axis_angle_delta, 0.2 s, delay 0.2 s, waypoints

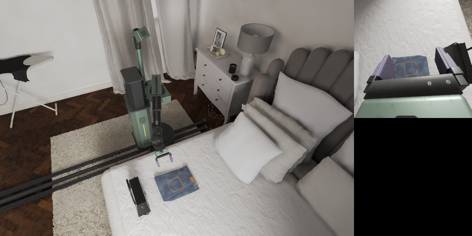R -201 -830 442, -1 -82 -58, -100 0 1, 94. Base. Camera -449 -1575 1756, 29 62 -73, 91 -42 0

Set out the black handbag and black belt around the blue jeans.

position: 0.6 0.4 0.0; rotation: 0.08 -0.95 0.31 0.5
